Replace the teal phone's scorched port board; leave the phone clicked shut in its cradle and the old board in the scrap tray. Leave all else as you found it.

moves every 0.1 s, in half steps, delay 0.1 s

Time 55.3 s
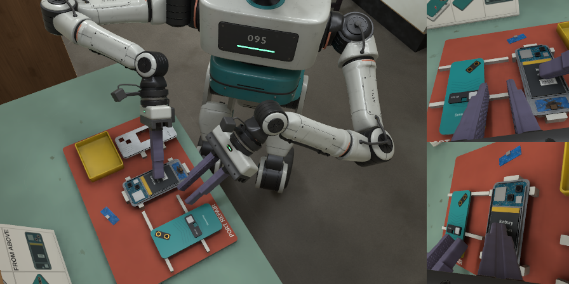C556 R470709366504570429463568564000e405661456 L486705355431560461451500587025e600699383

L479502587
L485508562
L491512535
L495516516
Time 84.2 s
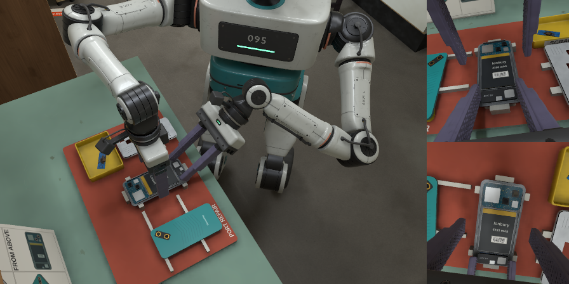C556 R468706365500600499451500587100e428647428 L481709372430559459449500586055e593703384

L501524502
hold
hold
L501516502
L501510502
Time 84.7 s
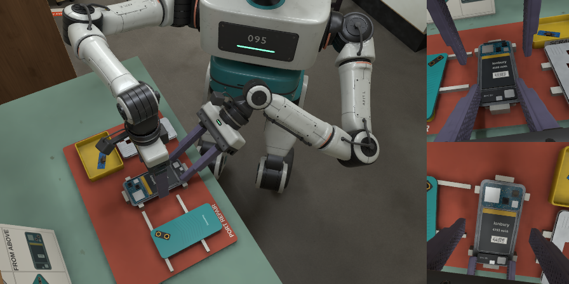C556 R468706365500600499451500587100e428647428 L481709372430558459449500586055e593704385

L501506502
L501504502503500497511
L501502502
hold
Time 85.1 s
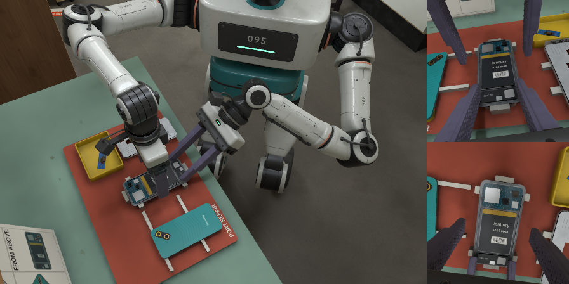C556 R468706365500600500451500587100e428647428 L481709372431560459449500586055e592703384

hold
hold
L500500500500500500500
R500500500500500500486
R499502504 L500496500
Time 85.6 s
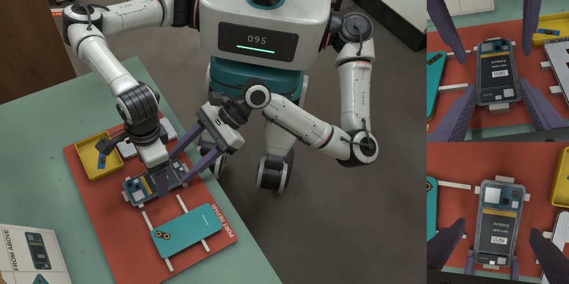C556 R468706365500600500451500587100e428647428 L481709372431560460449500586066e592703384

R497502509 L500490500
R494502519 L500484500
R491504530 L499482498500500500522
R489504542 L501484491
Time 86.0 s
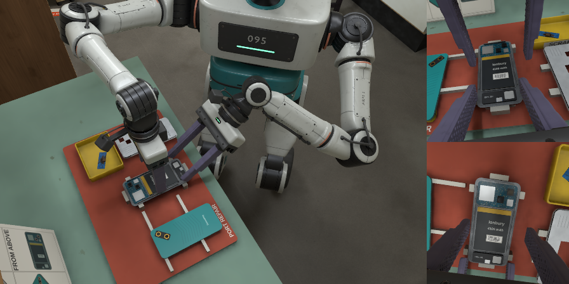C556 R467706368500600499451500587086e426647430 L481707372431560460449500586066e592702384

R487506549 L502490480
R485508556 L506494460
R484508560 L509498440499502503500
R484506560e467500547 L514500423
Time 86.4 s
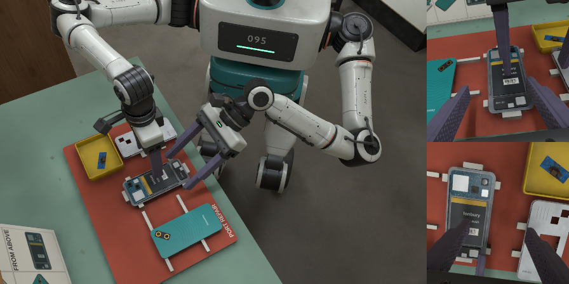C556 R463708379500600499451501587086e419648437 L482705366431560460449500586088e593700383

R484506560 L516500415499502503500
R484508558 L516500410
R484508552 L516502410499500503500
R489506542 L513504420
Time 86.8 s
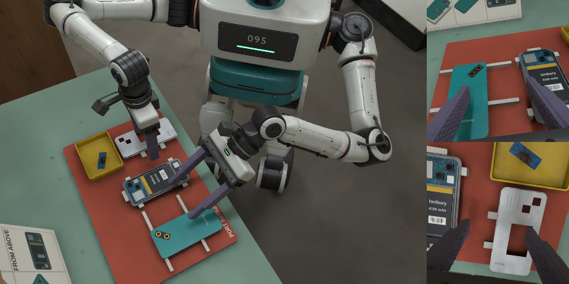C556 R460709392500600499451501587086e412649448 L485705347429559460451499587088e599699383

R492504534 L511506433499500503500
R493502523 L507510458
R496502514 L504514480498500501500
L502510493
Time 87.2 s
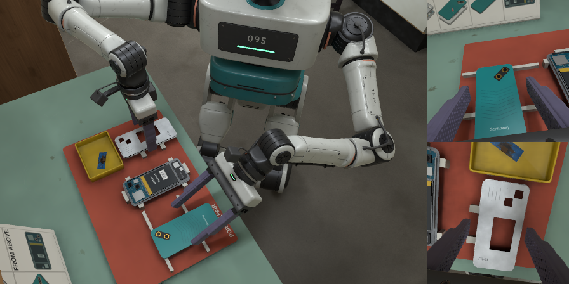C556 R458710398500600499451501587086e408651454 L487707335428558461451499587088e600698383

L501504497
hold
hold
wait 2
R498510501502500499500 L500512500
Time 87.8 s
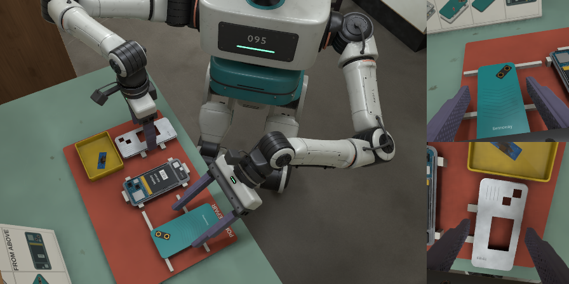C556 R458710399500600499451500587086e408651454 L487708334429557460451500587088e601699383

R497520499 L500520500
R497518499 L500520500
R500512500 L500510500
L500504500
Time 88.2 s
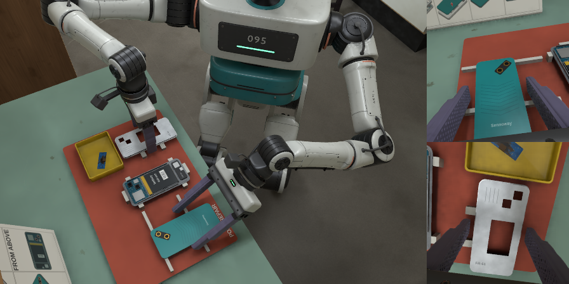C556 R458713399500600500451500587086e408652454 L487711334429558460451500587088e601701383

hold
R500500500500500500460 L500500500500500500460
R500500500500500500460 L500500500500500500460
R500500500500500500460 L500500500500500500460
hold
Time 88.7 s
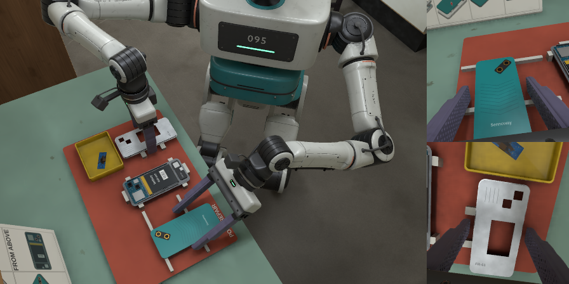C556 R458714399500600500451500587086e408652454 L487712334429557460451500587088e601701384

L500500500500500500460
R498500501500500500490 L500500500500500500490
R500500500500500500490 L500500500500500500490
R500500500500500500490 L500500500500500500490
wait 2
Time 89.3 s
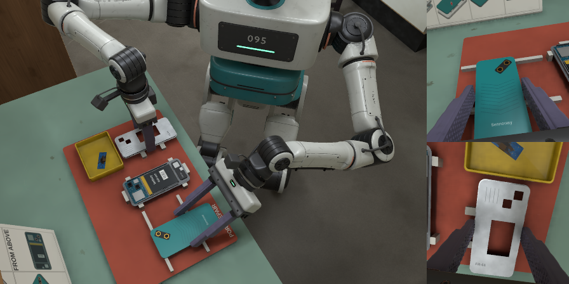C556 R458714399500600500451500587072e408652454 L487712334429557460451500587073e601701384

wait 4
R500496500
R500490500
R500484500
R501482497
R502480493
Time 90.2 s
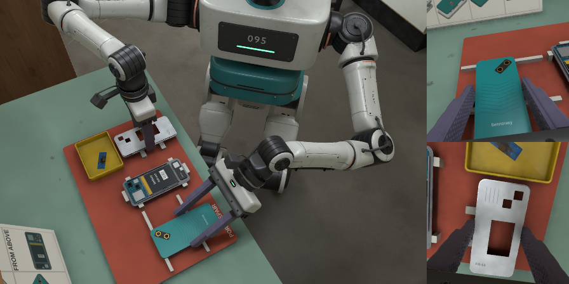C556 R458712399500600500451500587072e408652454 L487712334429557460451500587073e601701384

R504480482
R513486456
R522494427e535482442
R526498409e546484430
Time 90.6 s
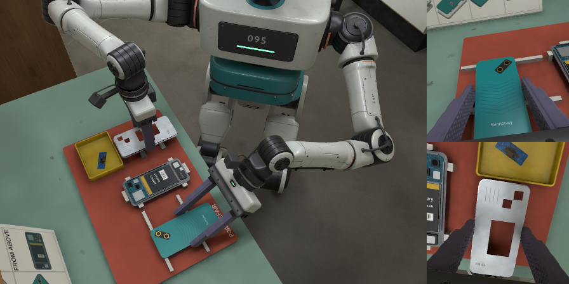C556 R459708394500600500451500587072e411650450 L487712334429557460451500587073e601701384

R528498402e554488427
R528500406
R523504416
R516506440
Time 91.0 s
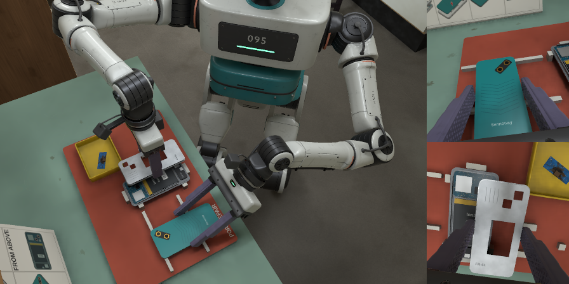C556 R465708374500600502451499587072e422647434 L487712334429557460451500587073e601701384

R509510465
R503506484496500501500
hold
hold
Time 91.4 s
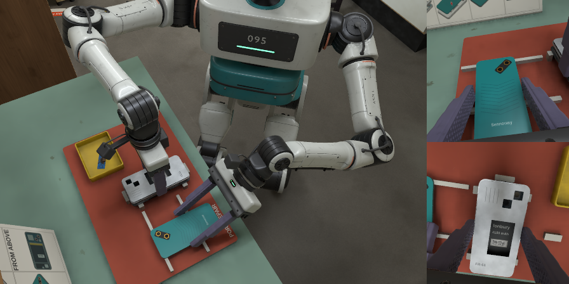C556 R468709365500600500451500587072e428648428 L487712334429557460451500587073e601701384

hold
R500506500
R500512500
R498514501501498497500
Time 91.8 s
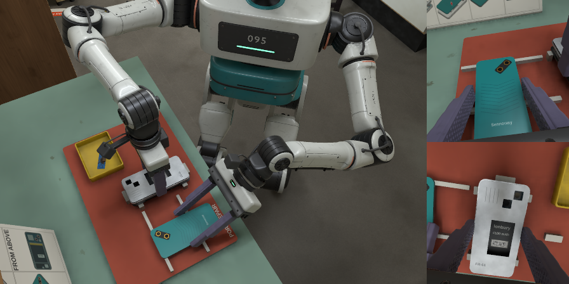C556 R468709364500600500451500587072e428648428 L487712334429557460451500587073e601701384

R500510500
R500508500500500500500
R500506500
hold
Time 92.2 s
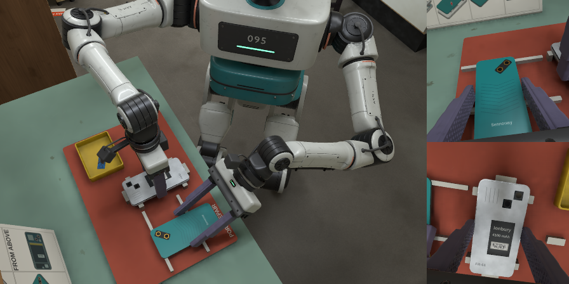C556 R468712365500600500450500587072e427649428 L487712334429557460451500587073e601701384

hold
R500512500
R500516500
R500522500
R500526500
R500528500
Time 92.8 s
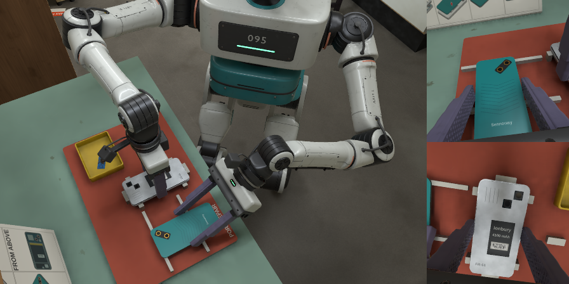C556 R468712365500600500450500587073e427649428 L487711334428557460451500587073e601701384

hold
hold
hold
R500518500
R500512500
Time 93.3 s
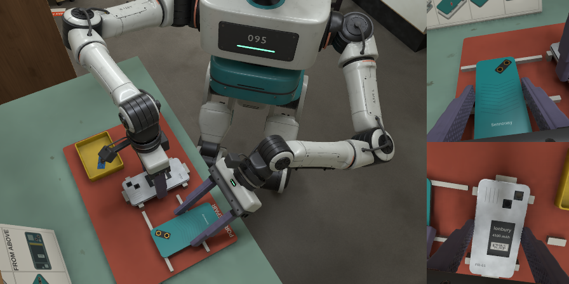C556 R468712364500600500450500587072e427649428 L487711334428557460451500587073e601701384

R500510500
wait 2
R500506500
R500504500500500500510
R500504500500500500509
hold
